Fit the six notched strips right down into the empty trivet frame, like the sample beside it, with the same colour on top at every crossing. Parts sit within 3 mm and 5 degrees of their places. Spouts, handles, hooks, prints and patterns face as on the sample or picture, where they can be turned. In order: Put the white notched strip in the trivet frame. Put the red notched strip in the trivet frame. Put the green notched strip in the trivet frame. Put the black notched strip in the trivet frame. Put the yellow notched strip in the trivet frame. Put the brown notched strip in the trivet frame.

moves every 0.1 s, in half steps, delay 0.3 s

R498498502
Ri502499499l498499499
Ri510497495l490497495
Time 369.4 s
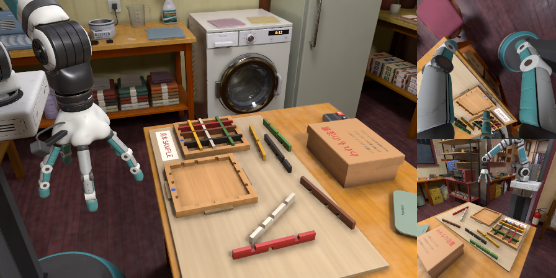C531 R445602385500600500471500596158t500410647i585472647m553573647r447573647l415472647e379488443

Ri519494489l481494489
R500500500i518494489l482494489
Ri516495489l484495489
Ri512496490l488496490
Ri507498494l493498494
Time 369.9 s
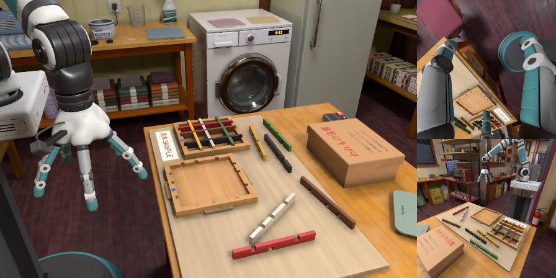C531 R445602386500600500471500596158t500410647i597468641m553573647r447573647l403468641e379488443

Ri505499496l495499496
hold
R500498502t500504500m498497500r502497500
R504498503500498500500t500507500m496494500r504494500
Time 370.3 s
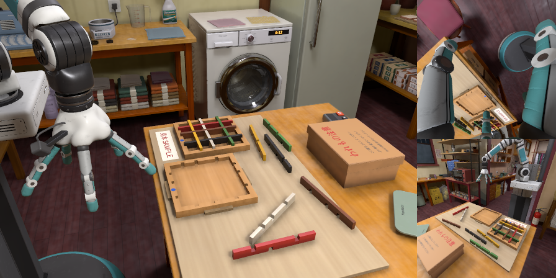C531 R445602385500600500471500596158t500410647i612464629m553573647r447573647l388464629e379488443

R520498503500494500500t500510500m494492500r506492500
R539500507500490500500t500510500m494491500r506491500
R565498513500484500500t500509500m494491500r506491500
R586500521500480500500t500507500m494491500r506491500
R601498529500476500500t500505500m493491500r507491500
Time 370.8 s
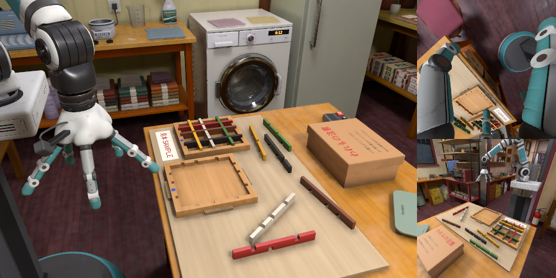C531 R447602386500600500469500595150t500417647i613464629m549567647r451567647l387464629e380488443

R607498536500474498500t500505500m493491500r507491500
R608498543500472498500t500506500m493491500r507491500
R607500549500472498500t500507500m493491500r506491500
R608498555500474498500t500508500m493491500r507491500
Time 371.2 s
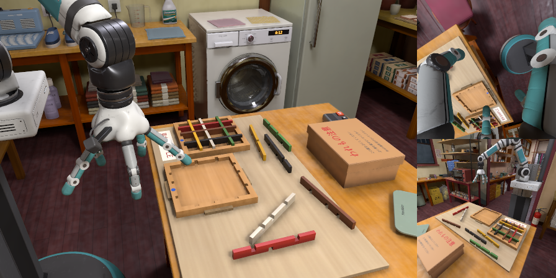C531 R468602391499600500454500589123t500428647i613464629m540555647r460555647l387464629e393494440

R607498563500474498500t500509500m493491500r507491500
R604498568500474498500t500509500m493491500r507491500
R598498569500474498500t500509500m493490500r507490500
R583498563500478498500t500508500m493490500r507490500
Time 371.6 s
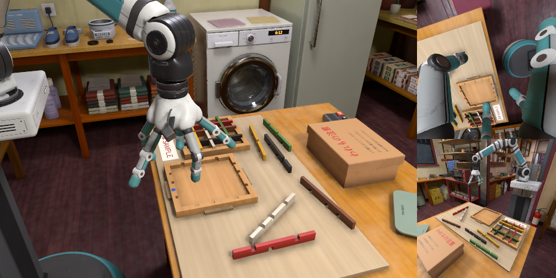C531 R492602402499600500437500577100t500436647i613464629m532544647r468545647l387464629e407503441

R562498553500484498500t500509500m493490500r507490500
R539498535500490498500t500510500m493490500r507490500
R519496519500494498500t500511500m493490500r507490500
Rt500511499m493490499r507490499
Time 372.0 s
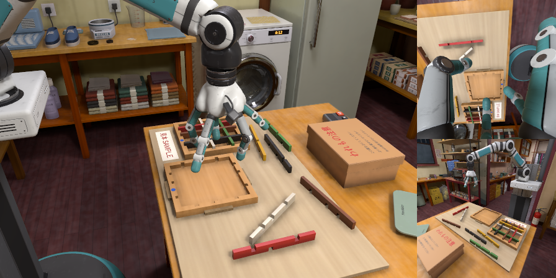C531 R510602415499600500425500566078t500446647i613464629m525535647r475535647l387464629e417511444

R500496502t500511499m493490499r507490499
R498498500500500500500t500512500m496495500r504495500
Rt500512500m497496500r503496500
Rt500511500
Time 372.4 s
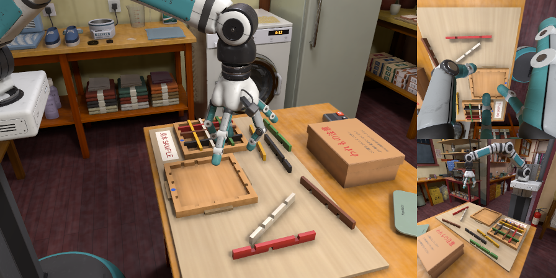C531 R516602420500600500421500562051t500458647i613464629m517524647r483524647l387464629e420514446

Rt500510500
Rt500506497i498500502m495493497r505493497l502500502
Rt500501500i500499500m500499500r501499500l500499500
Rt500502500
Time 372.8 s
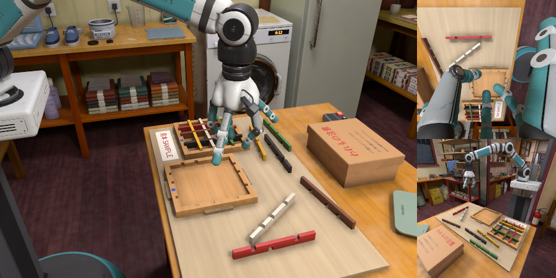C531 R516602420500600500421500562031t500473647i613464629m513518647r487518647l387464629e421515446

R496496501t500507498i499500501m497496498r503496498l501500501
Rt500516491i496502504m492489492r508489492l504502504
Rt500500501i500501500m501502501r499502501l500501500
Ri501500499r496505503l499500499
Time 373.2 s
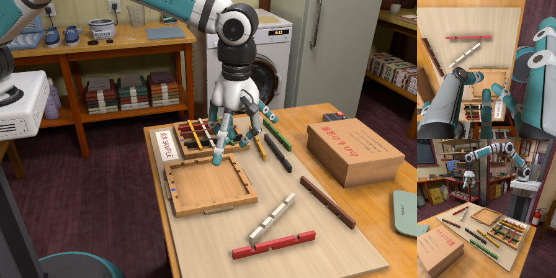C531 R516602420500600500421500562024t500478646i613463629m511515646r489515646l387463629e421515446

hold
Ri503499497l497499497 B501500500
Rm501501500 B507501500
Ri503499497l497499497 B516503499
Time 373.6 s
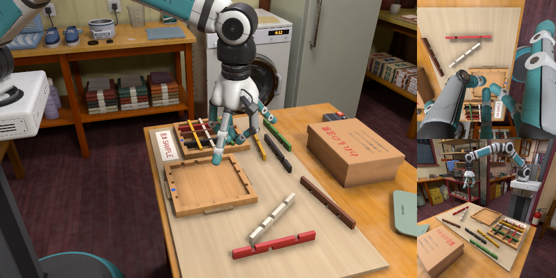C531 R516602420500600500421500562020t500482646i610464632m511514646r490514646l390464632e420514446

B527506498
B536507497
B542508497
B544509497
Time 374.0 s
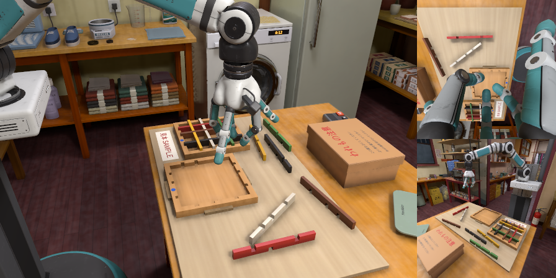C531 R519601421500600500422500562024t500480647i611464631m512516646r488516647l389464631e426515449

B542509498
B537507498
B530506498
B522504498
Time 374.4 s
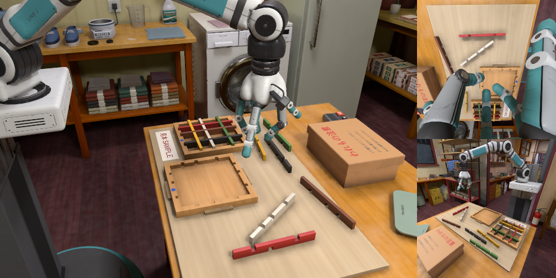C531 R536602429500600500422500563024t500480647i612464630m512516646r488516647l388464631e442515457

R494496499 B511502499
hold
hold
hold
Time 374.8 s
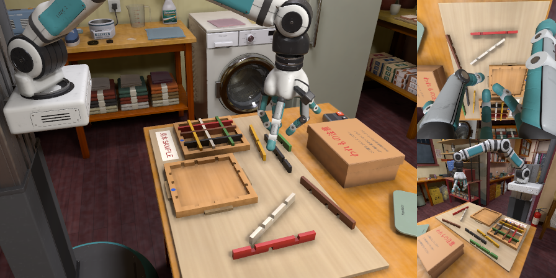C531 R547602433500600500422500563024t500480647i612464630m512516646r488516647l388464630e451514461

hold
hold
hold
hold
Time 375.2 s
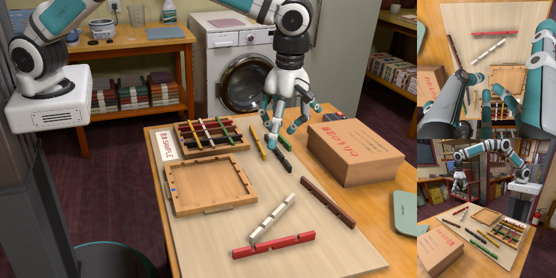C531 R546601433500600500422500563024t500480647i612464630m512516646r488516647l388464630e451514461

hold
hold
R498502500
R498510500
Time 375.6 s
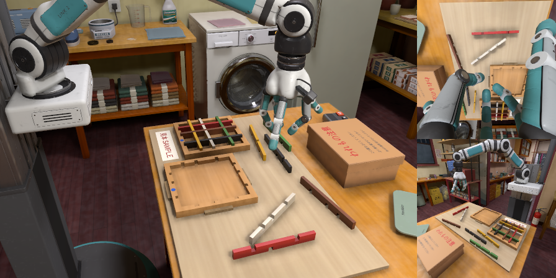C531 R546602433500600500422500563024t500480647i612464630m512516646r488516647l388464630e451514461

R498528502
R498544502
R498560500
R498570500
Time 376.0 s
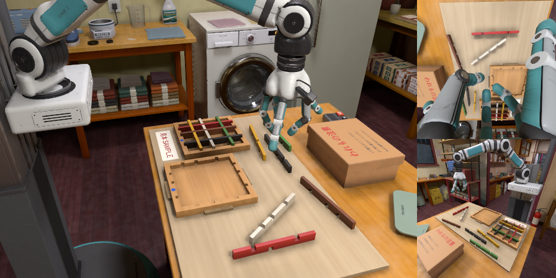C531 R546603433500600500422500563024t500480647i612464630m512516646r488516647l388464630e452515461

R498572500
R498572500
R500572500500500498500
R500572500
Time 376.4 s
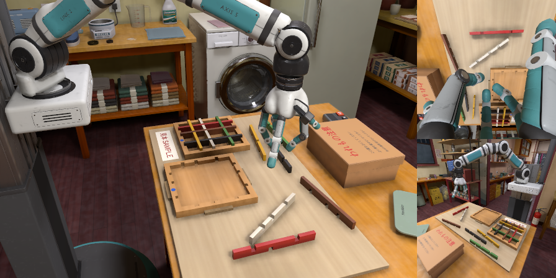C531 R546617433500600500422500563024t500480647i612464630m512516646r488516647l388464630e455520460

R498570498
R498570498
R500572500
R500572502
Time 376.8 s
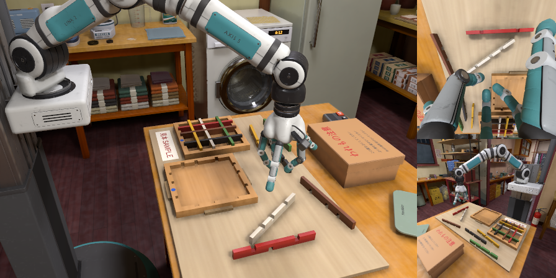C531 R547633433500600500422500563024t500480647i612464630m512516646r488516647l388464630e459527458

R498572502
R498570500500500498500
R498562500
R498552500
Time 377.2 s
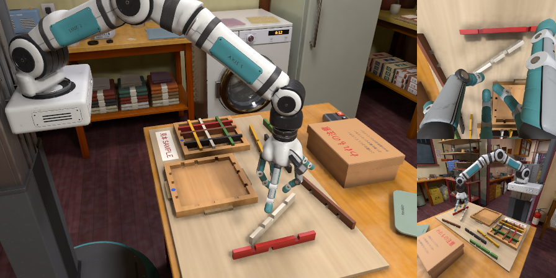C531 R547647433500600500422500563024t500480647i612464630m512516646r488516647l388464630e462533458

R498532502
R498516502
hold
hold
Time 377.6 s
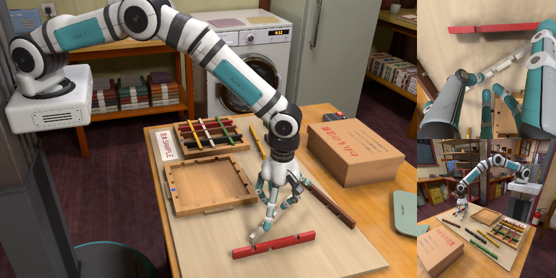C531 R547661433500600501422500563024t500480647i612464630m512516646r488516647l388464630e465542456

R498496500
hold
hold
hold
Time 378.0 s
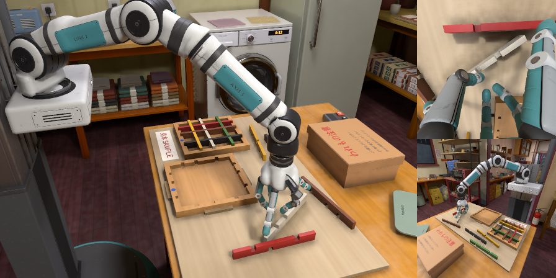C531 R547664433501600501422500563024t500480647i612464630m512516646r488516647l388464630e466543456

hold
R500498502
R506496503
R517496507
R529498511502500498500
R538498513
R538498513502500498500
R533498512
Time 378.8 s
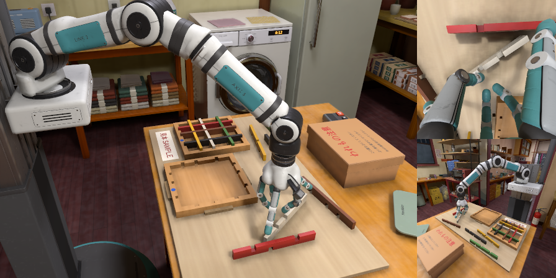C531 R549663433501600501422500563024t500480647i612464630m512516646r488516647l388464630e466545457

R521498508500498498500
R511498504
R504498503500500498500
hold
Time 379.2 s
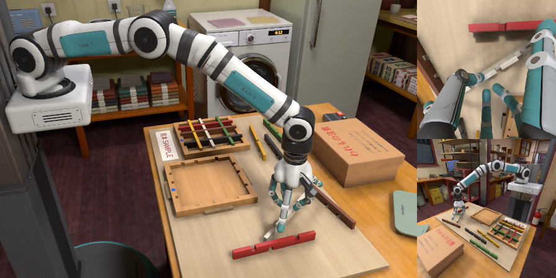C531 R558663436501600502422500563024t500480647i612464630m512516646r488516647l388464630e469554458

hold
hold
R498504500
R500510502
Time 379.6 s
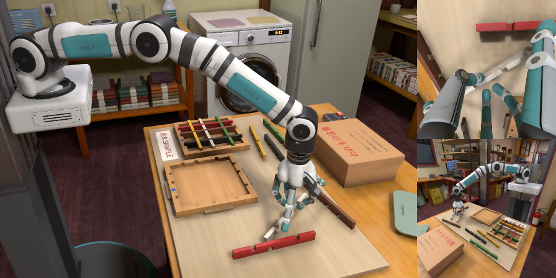C531 R559664436502600502422500563024t500480647i612464630m512516646r488516647l388464630e469555458

R500516502
R498520502t500502500i501499499m499499500r501498500l499499499
R496516499t500505500m497496500r503496500
R498508500t500505500
Rt500505500i501500499m497496500r504496500l499500499
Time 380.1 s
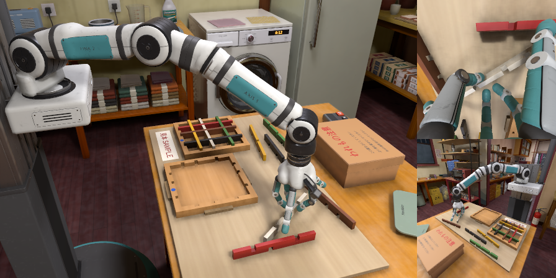C531 R560666436502600502422500563024t500480647i612464630m512516646r488516647l388464630e470557458

R498500502t500505500m497496500r504495500
Rt500505500m497496500
Rm497496500r504495499
Rt500506497m497496498r503495497
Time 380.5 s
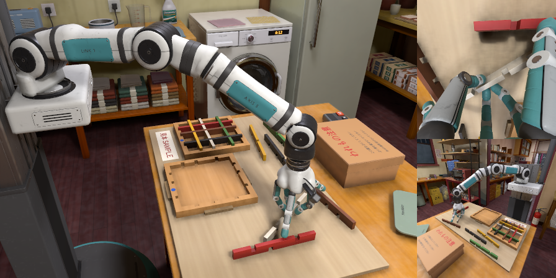C531 R559669436502600502422500563015t500485647i612463630m510513647r491512647l388463630e470559458

Rt500516489i499500501m492489491r509487490l501500501
Rt500525481i496501503m487482484r514480483l504501503
Rt500528479i493502506m486480482r515478481l506502505
Rt500527480m486480484l507502506
R498492502l506502505
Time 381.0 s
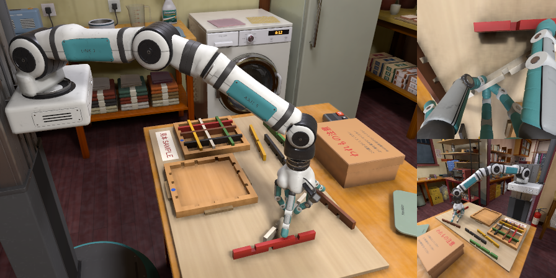C531 R559669436502600502422500563008t500488647i611464631m507510646r494510647l390464632e470559458

R498484502i493502505m487481484l506502505
R496466501i492502506
R494450501502504500500
R483444505500516500500i494502504
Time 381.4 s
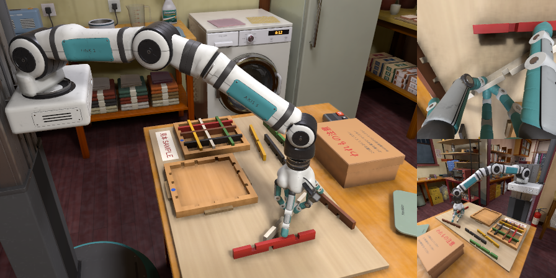C531 R559668436502600502422501563006t500489646i608465634m507510646r494509647l396466637e470559458

R467454513500532500500
R445470523500554500500
R426486532498574502500i497501502m487480484r513478483
R413494536498586502500
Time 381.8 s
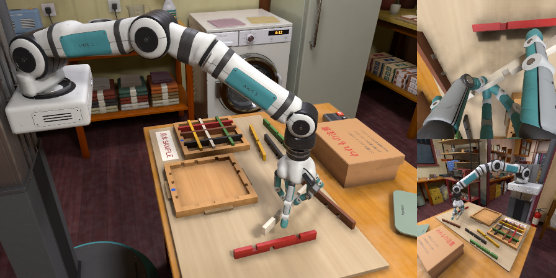C531 R558660437502600502425500567006t500489646i600467640m507510646r494509647l400467640e468550458

R408498537498592500500
R406498539500594500500
R406498539500594502500
R406498539500594502500
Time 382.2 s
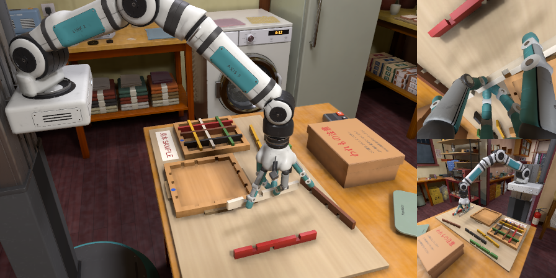C531 R541656444503600499475501597006t500489646i596469643m506510646r494509647l400467640e461527463

R406498539500594500500
R408498537500592500500
R413498534500588500500
R424498530502578500500
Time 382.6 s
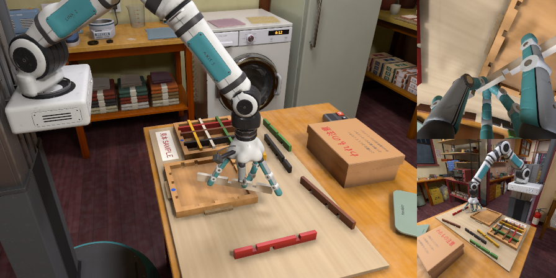C531 R524656451502600497536502593006t500489646i595469643m506510646r494509647l400467640e455518466

R439498524502564500500
R455500517502548500500
R467500513500532500500m488480484r512477482
R479506507500520500500
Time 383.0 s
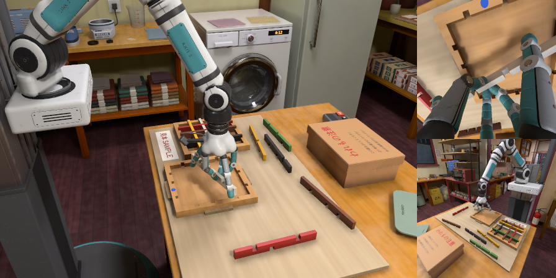C531 R506656458501600496584501554006t500489646i595469643m506510646r494509647l400467640e448509470

R487512502500510500500
R494518501
R498522500
R500518500
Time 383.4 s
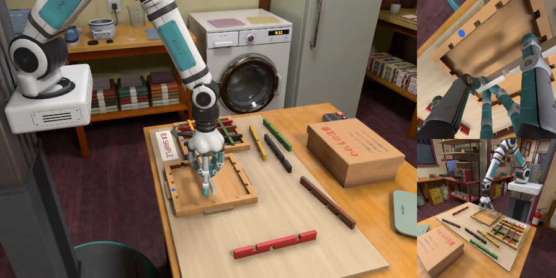C531 R498657461501600496596501529006t500489646i595469643m506510646r494509647l400467640e446507471

R500510500
R498504500
hold
hold
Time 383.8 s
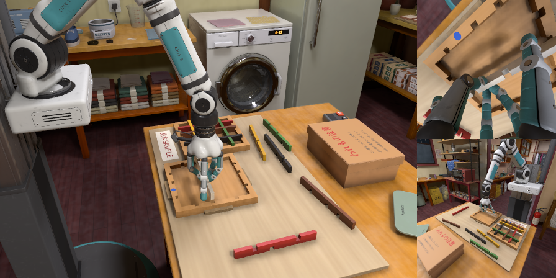C531 R498661461500600496596501528006t500489646i595469643m506510646r494509647l400467640e449509471

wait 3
R498500498
R498502498502502498500
R498502498
R496502497
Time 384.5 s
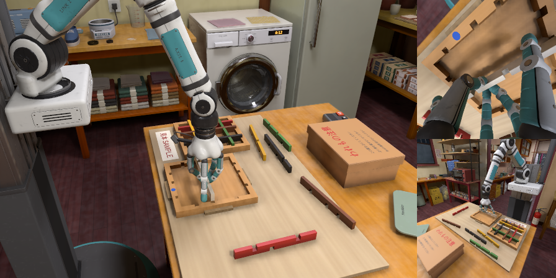C531 R498662461500600496596501528006t500489646i595469643m506510646r494509647l400467640e449510471

hold
R498502500
R500502500
R500502500t500526481m489479484
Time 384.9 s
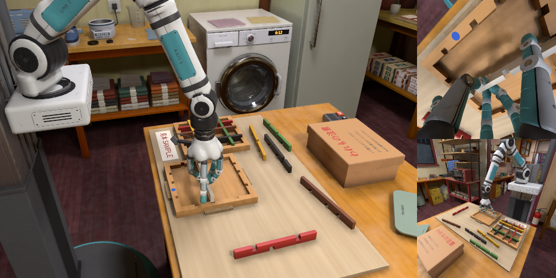C531 R498663461501600497596500527006t500489646i595469643m506510646r494509647l400467640e449510470

R500502500
R498502500
R496504499
R496508499
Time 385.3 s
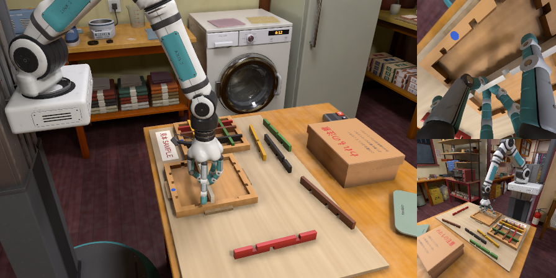C531 R498663461501600497596500527006t500489646i595469643m507509646r494509647l400467640e450511470

R498510500
R498510500
R498510500r511476482
R498508500
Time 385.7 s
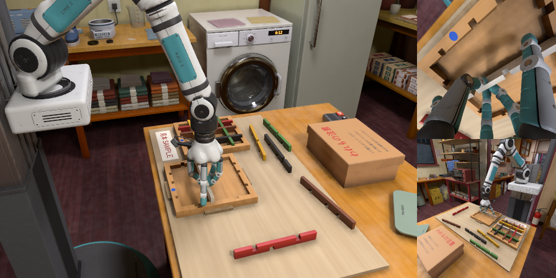C531 R498665461501600497596500527006t500489646i595469643m507509646r494509647l400467640e451512470

hold
hold
Rt500517489m493487491r507485490
R498498500t500503499m499498499r501497499
